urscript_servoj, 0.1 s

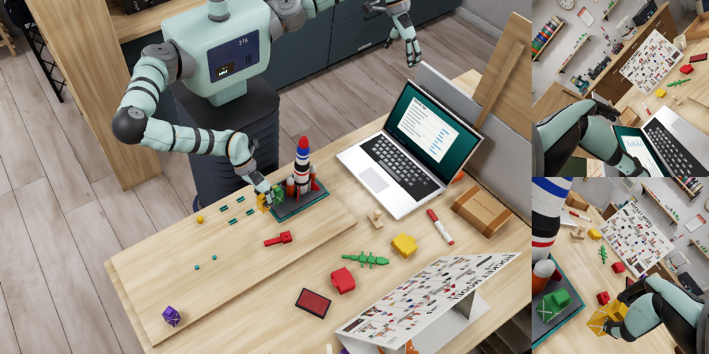R joints 94 61 -108 122 56 -62 114, 458 -151 145, 4 1 -100, 99 16 4, 24, tips 13 19 104, 18 56 105, 4 56 106. L joints 83 95 -47 111 123 -101 70, 437 338 440, 0 0 -100, -100 0 0, 81, tips 13 10 103, 18 -89 104, 3 -90 105. Torso joints 353. Base. Camera 1097 -550 1254, -51 32 -80, 56 83 -2
servoj([1.6441, 1.0689, -1.8816, 2.1366, 0.9717, -1.0877, 1.9860]) # right
rq_move(178) # right
set_thumb([0.013, 0.019, 0.104]) # right
set_index([0.018, 0.056, 0.105]) # right
set_middle([0.004, 0.056, 0.106]) # right
servoj([1.4507, 1.6583, -0.8241, 1.9292, 2.1484, -1.7541, 1.2302]) # left
rq_move(0) # left
set_thumb([0.013, 0.010, 0.103]) # left
set_index([0.018, -0.089, 0.104]) # left
set_middle([0.003, -0.090, 0.105]) # left
set_torso([0.353])
set_base([0.000, 0.000, 0.0000])

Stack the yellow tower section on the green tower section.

servoj([1.7761, 0.9308, -1.8665, 2.1829, 1.1874, -1.3239, 2.2522]) # right
rq_move(225) # right
set_thumb([0.014, 0.040, 0.098]) # right
set_index([0.017, 0.042, 0.101]) # right
set_middle([0.004, 0.048, 0.103]) # right
servoj([1.4520, 1.6561, -0.8238, 1.9253, 2.1492, -1.7562, 1.2292]) # left
set_base([0.000, 0.000, -0.0001])
